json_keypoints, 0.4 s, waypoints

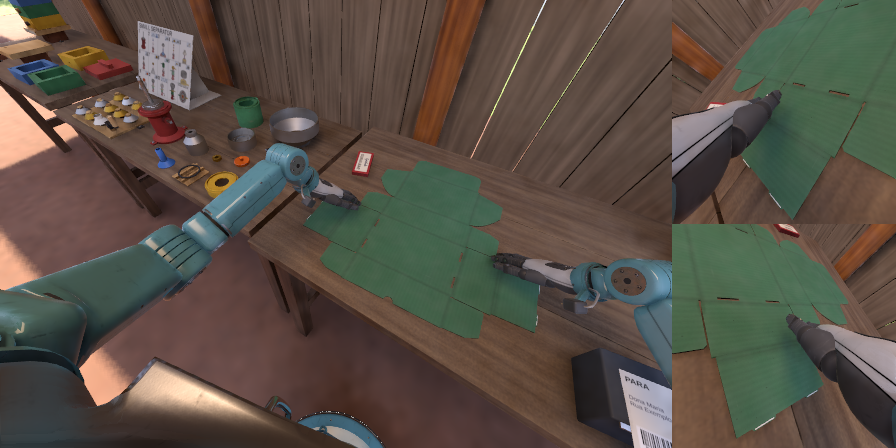R 522 -274 786, -17 1 -98, 88 45 -15, 29, tips 55 104 74, 27 143 97, 4 153 102. L 583 205 797, -16 0 -99, -82 55 14, 28, tips 55 -104 74, 27 -143 97, 4 -152 103. Base. Head 20 50. Camera 150 27 1333, 61 22 -76, 34 -94 0
{"right": {"points": [542.8, -275.7, 903.7, 500.5, -285.0, 789.1, 543.9, -262.7, 781.9], "thumb": [55.5, 103.9, 74.4], "index": [27.0, 143.4, 97.2], "middle": [4.4, 153.1, 101.8]}, "left": {"points": [602.1, 204.3, 915.5, 562.8, 218.3, 800.4, 602.7, 191.6, 793.7], "thumb": [55.3, -104.0, 74.0], "index": [26.9, -143.4, 96.9], "middle": [4.4, -151.6, 103.2]}, "base": [0.0, 0.0, 0.000], "head": [0.347, 0.871]}

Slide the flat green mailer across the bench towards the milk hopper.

{"right": {"points": [554.9, -267.4, 909.7, 501.2, -281.8, 800.6, 543.9, -261.6, 787.9], "thumb": [55.9, 103.9, 74.0], "index": [27.0, 142.9, 97.6], "middle": [4.0, 152.1, 103.1]}, "left": {"points": [648.6, 196.4, 923.0, 594.7, 226.2, 817.1, 632.2, 198.2, 801.7], "thumb": [55.0, -104.0, 74.2], "index": [26.3, -143.1, 97.1], "middle": [4.4, -152.8, 101.9]}, "base": [0.2, 0.0, 0.000]}
